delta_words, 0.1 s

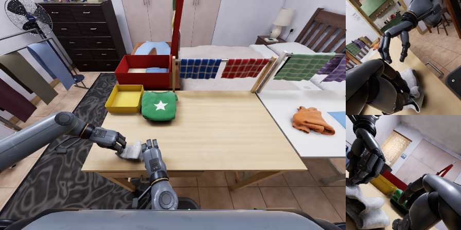R -107 506 215, -22 73 65, -22 -68 69, 30, tips 17 24 124, 26 70 125, 6 70 125, -15 71 121. L -251 522 231, 20 98 -1, -98 20 3, 0, tips 17 -47 120, 25 -58 125, 6 -58 124, -13 -53 121. Base. Head 0 50. Camera 1349, 0 77 64, 100 0 0

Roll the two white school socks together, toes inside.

R right 0t500500500i500500500m500500500r500500500 L right 1 up 2 tipaway 0t503479489i498519492m500510496r500500500 B500500500
